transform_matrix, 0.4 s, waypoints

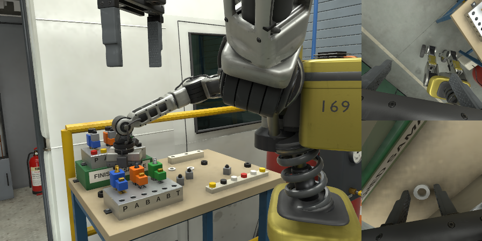R 520 -133 14, 0 0 -100, -94 -35 0, 45. L 225 257 412, 0 0 -100, 0 -100 0, 110. Base. Camera 0 643 391, 37 -91 -17, -93 -37 -2
right matrix: 0.347 -0.938 -0.003 0.520 -0.938 -0.347 0.002 -0.133 -0.003 0.002 -1.000 0.014; gripper: 0.045
left matrix: 1.000 0.001 0.001 0.225 0.001 -1.000 -0.001 0.257 0.001 0.001 -1.000 0.412; gripper: 0.110
base: 0.000 0.000 0.000

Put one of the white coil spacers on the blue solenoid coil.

right matrix: 0.346 -0.938 -0.002 0.519 -0.938 -0.346 0.002 -0.133 -0.003 0.001 -1.000 0.013; gripper: 0.000
